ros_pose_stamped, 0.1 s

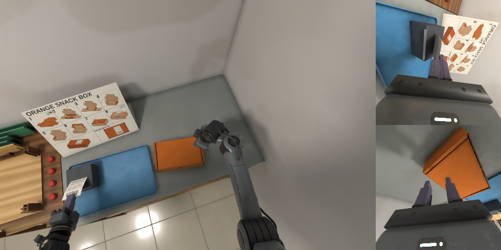R 479 19 140, 8 27 -96, -98 19 -3, 36. L 116 490 154, 74 40 -54, 47 25 84, 0. Base. Head 12 68. Camera 216 12 977, 37 8 -93, 21 -98 0
right_pose: {position: {x: 0.4791, y: 0.0192, z: 0.1395}, orientation: {x: -0.631, y: 0.763, z: 0.078, w: 0.118}}
right_gripper: {position: 0.0358}
left_pose: {position: {x: 0.1163, y: 0.4898, z: 0.1541}, orientation: {x: 0.449, y: 0.752, z: 0.414, w: 0.247}}
left_gripper: {position: 0.0005}
base: {forward: 0.0000, left: 0.0000, turn_left: 0.000}
head: {pan: 0.209, tilt: 1.186}

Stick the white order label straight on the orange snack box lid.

right_pose: {position: {x: 0.4792, y: 0.0191, z: 0.1395}, orientation: {x: -0.631, y: 0.763, z: 0.077, w: 0.118}}
left_pose: {position: {x: 0.1160, y: 0.4902, z: 0.1647}, orientation: {x: 0.448, y: 0.752, z: 0.415, w: 0.248}}
left_gripper: {position: 0.0000}
head: {pan: 0.206, tilt: 1.186}
